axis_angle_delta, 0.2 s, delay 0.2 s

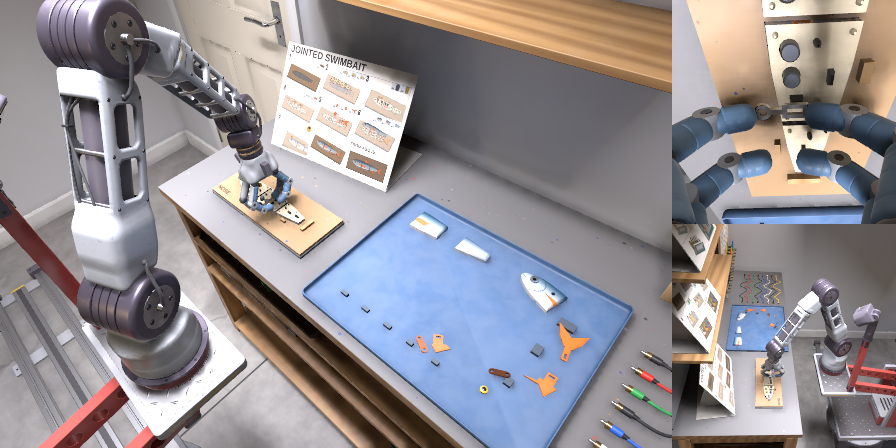R 705 123 44, 0 -22 -97, 100 -2 0, 31, tips 18 -25 131, 18 22 131, -18 16 129, -18 -17 129. Base. Camera 290 -616 806, 44 54 -72, 70 -71 -9

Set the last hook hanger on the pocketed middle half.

position: 0.1 0.0 -0.7; rotation: 1.00 0.04 0.00 1.5; gripper: 1.6; thumb: 0.0 0.2 -0.1; index: 0.0 -0.4 -0.2; middle: 0.0 0.0 -0.1; ring: 0.0 0.0 -0.1
